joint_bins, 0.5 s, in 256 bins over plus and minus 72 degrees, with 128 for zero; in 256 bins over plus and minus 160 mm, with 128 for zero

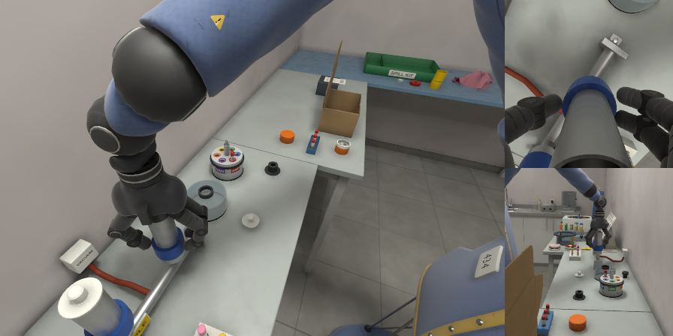R joints 144 -9 -130 98 -33 46 -21, 665 224 128, 0 -1 -100, -74 -67 0, 62, tips 0 -43 169, 15 41 170, -15 41 170. Torso joints 445. Camera 393 352 545, 41 -64 -65, -83 -56 3

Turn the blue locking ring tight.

137 121 115 129 152 131 47 104 128 128 128 128 128 128 128 128 128 127
